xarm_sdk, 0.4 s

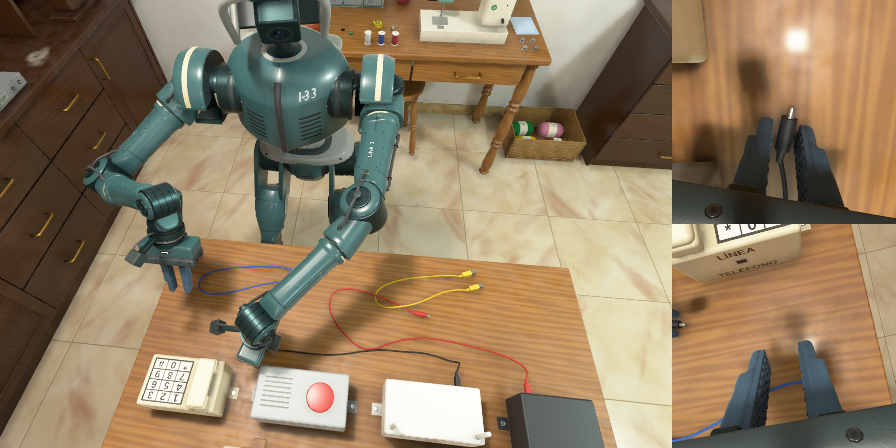R 497 -183 148, 42 0 -91, 0 -100 0, 24. L 578 -10 13, -4 -15 -99, -97 24 0, 19. Base. Camera 794 207 888, -55 -8 -83, -10 99 -2
right.set_servo_cartesian([496.8, -183.2, 147.9, 179.8, -24.9, -0.1])
right.set_gripper_position(182)
left.set_servo_cartesian([577.7, -9.6, 13.4, 180.0, -8.8, -103.8])
left.set_gripper_position(145)
base.move(0.0, 0.0, 0.0)

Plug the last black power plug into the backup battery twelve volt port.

right.set_servo_cartesian([496.9, -183.3, 147.8, 179.8, -24.9, -0.1])
left.set_servo_cartesian([577.2, -9.8, 15.4, 179.9, -8.9, -103.8])
left.set_gripper_position(0)
base.move(0.0, 0.1, 0.0)
